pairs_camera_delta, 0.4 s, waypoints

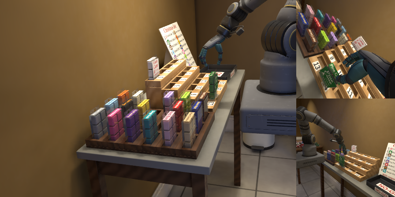R 258 -143 1245, 10 94 31, -99 9 4, 38, tips 13 14 105, 18 65 106, 4 65 105. Base. Camera 1259, -10 -94 -32

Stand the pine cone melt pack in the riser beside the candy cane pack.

position x=+1 y=+3 z=+1 rotation rx=+1.9 ry=+19.1 rz=+6.5 grip=+1 thumb thumb_x=+0 thumb_y=+0 thumb_z=+0 index index_x=+0 index_y=+0 index_z=+0 middle middle_x=+0 middle_y=+1 middle_z=+0 | base forward=+0 left=+0 turn_left=+0.0
